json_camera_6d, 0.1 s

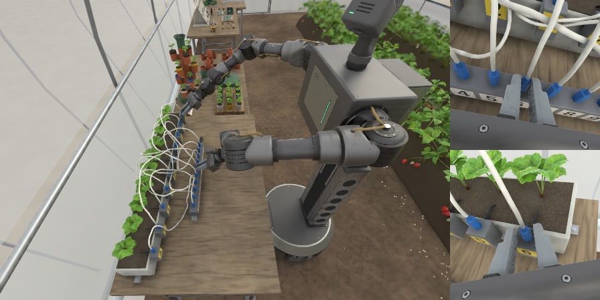R -251 -227 1227, -72 66 23, -42 -67 61, 23. L -132 85 1028, -79 41 45, -1 -75 66, 12. Base. Camera 884, -4 -66 -75
{"right": {"position": [-0.251, -0.227, 1.227], "rotation": [-0.555, -0.341, -0.759, -0.425, -0.669, 0.610], "gripper": 0.023}, "left": {"position": [-0.132, 0.085, 1.028], "rotation": [-0.611, -0.516, -0.601, -0.013, -0.753, 0.658], "gripper": 0.012}, "base": [0.000, 0.000, 0.000]}

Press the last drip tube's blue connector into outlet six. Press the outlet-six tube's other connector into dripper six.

{"right": {"position": [-0.256, -0.225, 1.230], "rotation": [-0.558, -0.339, -0.758, -0.425, -0.668, 0.612], "gripper": 0.023}, "left": {"position": [-0.131, 0.098, 1.039], "rotation": [-0.648, -0.498, -0.577, -0.012, -0.750, 0.661], "gripper": 0.000}, "base": [0.000, 0.000, 0.000]}
